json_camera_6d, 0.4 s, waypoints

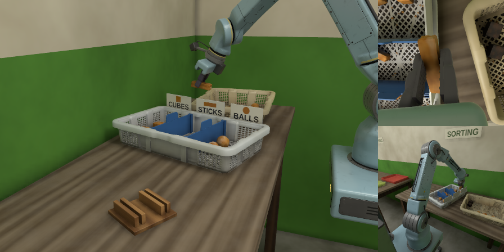R 42 -149 1142, -44 77 47, 45 -26 85, 18. Base. Camera 374, 0 -95 -30
{"arm": {"position": [0.042, -0.149, 1.142], "rotation": [-0.780, -0.582, 0.231, 0.450, -0.263, 0.853], "gripper": 0.018}, "base": [0.000, 0.000, 0.000]}

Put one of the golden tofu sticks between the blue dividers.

{"arm": {"position": [0.019, -0.113, 1.082], "rotation": [-0.697, -0.630, 0.342, 0.591, -0.234, 0.772], "gripper": 0.017}, "base": [0.000, 0.000, 0.000]}
